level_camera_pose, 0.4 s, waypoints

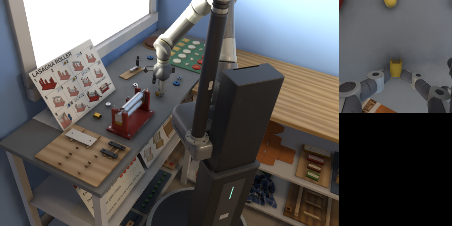R 29 973 1429, 0 100 0, -11 0 99, 14, tips 0 -20 175, 30 101 174, 0 18 178, -30 101 174. Base. Camera 1870, 5 62 79, 100 -8 0
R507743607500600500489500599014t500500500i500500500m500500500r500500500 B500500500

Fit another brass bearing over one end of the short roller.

R502726599500600501506499600000t500522490i500498501m500467482r500493503
